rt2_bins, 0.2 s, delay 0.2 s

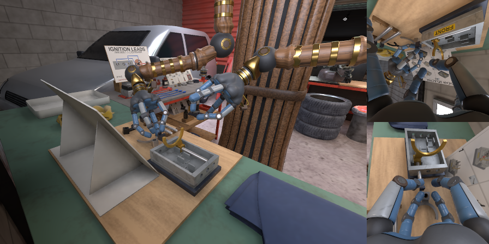R 443 -291 85, 32 68 -66, 59 -69 -42, 34, tips 0 -26 179, 26 0 178, 0 27 179, -27 0 179. L 382 -140 182, 53 -57 -63, 15 79 -59, 16, tips 0 18 178, 146 0 157, 0 -18 179, -146 0 157. Base. Camera 876 114 395, -77 -48 -42, -54 84 3

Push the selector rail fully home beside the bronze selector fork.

0 129 134 128 128 128 128 211 128 128 128 128 128 128 128 128 128 128 128 128 128 128 128 128 128 128 234 128 128 128 128 128 128 128 128 128 128 128 128 128 128 128
